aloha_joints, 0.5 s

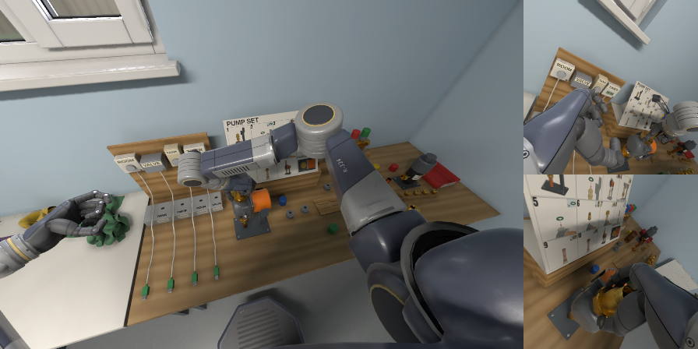R joints -3 93 -108 76 78 -105 149, 476 -33 274, 0 -1 -100, 33 -94 1, 50, tips 14 13 124, 24 77 125, 5 78 125, -10 43 56, -22 42 51. L joints 91 31 -49 101 99 -88 20, 414 291 400, 8 -95 -30, -100 -9 0, 30, tips 16 -16 107, 16 -78 107, 6 -44 74, -10 -40 66, -22 -39 59. Torso joints 780. Base. Head -14 49. Camera 110 -17 789, 64 -16 -75, -25 -97 0
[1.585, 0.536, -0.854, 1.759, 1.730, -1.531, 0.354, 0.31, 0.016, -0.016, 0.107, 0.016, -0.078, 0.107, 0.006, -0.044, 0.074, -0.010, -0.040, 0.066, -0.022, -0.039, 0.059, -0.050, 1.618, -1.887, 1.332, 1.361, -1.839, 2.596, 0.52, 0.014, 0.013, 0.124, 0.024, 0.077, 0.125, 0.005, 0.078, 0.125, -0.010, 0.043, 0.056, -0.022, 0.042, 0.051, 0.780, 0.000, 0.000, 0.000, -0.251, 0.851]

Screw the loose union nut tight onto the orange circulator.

[1.587, 0.535, -0.853, 1.758, 1.731, -1.534, 0.353, 0.31, 0.016, -0.016, 0.107, 0.016, -0.078, 0.107, 0.006, -0.044, 0.074, -0.010, -0.040, 0.066, -0.021, -0.039, 0.059, -0.128, 1.662, -1.982, 1.166, 1.598, -1.847, 2.780, 0.36, 0.018, 0.042, 0.118, 0.022, 0.061, 0.122, 0.005, 0.062, 0.121, -0.011, 0.043, 0.055, -0.022, 0.042, 0.051, 0.780, 0.000, 0.000, 0.000, -0.250, 0.851]
